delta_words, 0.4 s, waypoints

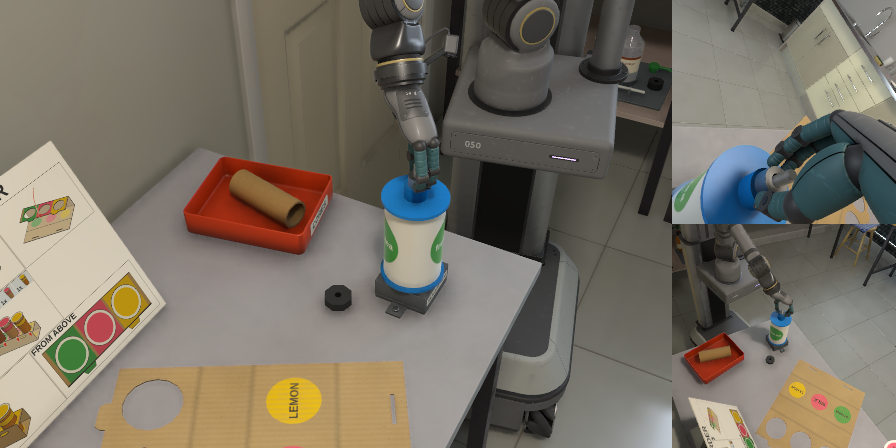R 88 621 792, 0 100 0, 19 0 -98, 22, tips 13 22 105, 21 55 105, 6 57 106. Base. Camera 831, -2 66 75, 100 3 0

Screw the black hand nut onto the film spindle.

R left 14 up 35 near 3 open 30t500485500i500516500m500515500 B500500500
